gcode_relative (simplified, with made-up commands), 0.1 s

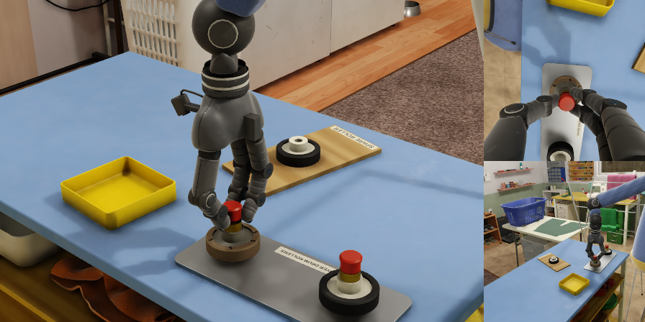R 629 -325 82, 0 0 -100, 98 18 0, 15, tips 0 -19 176, 15 19 179, -15 18 178. Base. Camera 21 -1044 654, 58 66 -47, 74 -67 -2

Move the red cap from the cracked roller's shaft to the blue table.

G91 G1 X0.3 Y-0.3 Z1.6 A0.0 B0.0 C0.0 S19.5
M100 (thumb) 0.0 -1.4 0.1
M100 (index) 0.0 1.6 0.2
M100 (middle) 0.0 1.4 0.2
